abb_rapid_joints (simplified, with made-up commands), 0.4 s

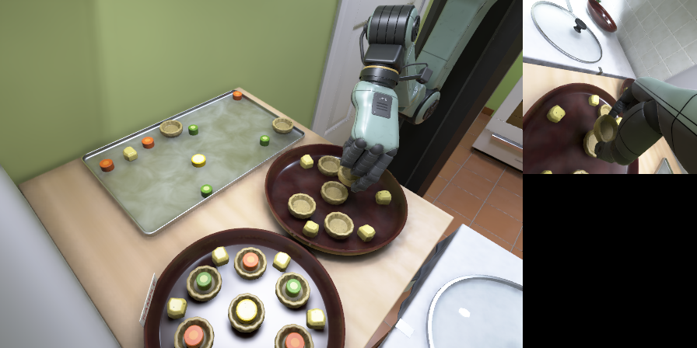R joints 7 4 135 22 -104 -39, 511 27 90, 14 -12 -98, 76 65 3, 31, tips 19 21 148, 19 89 149, 8 53 81, -14 50 71. Torso joints 549. Base. Camera 969 167 511, -54 -44 -71, -68 73 7
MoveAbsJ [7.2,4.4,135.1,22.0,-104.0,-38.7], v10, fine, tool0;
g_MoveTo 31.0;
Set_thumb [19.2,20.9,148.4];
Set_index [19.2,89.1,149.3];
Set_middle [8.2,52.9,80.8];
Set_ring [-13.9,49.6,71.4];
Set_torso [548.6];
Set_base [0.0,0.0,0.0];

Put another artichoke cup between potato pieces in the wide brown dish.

MoveAbsJ [0.4,3.4,131.9,24.1,-100.9,-41.8], v200, fine, tool0;
g_MoveTo 15.6;
Set_thumb [19.3,25.0,147.9];
Set_index [19.7,84.9,148.8];
Set_middle [8.2,52.3,81.5];
Set_ring [-13.9,49.6,71.3];
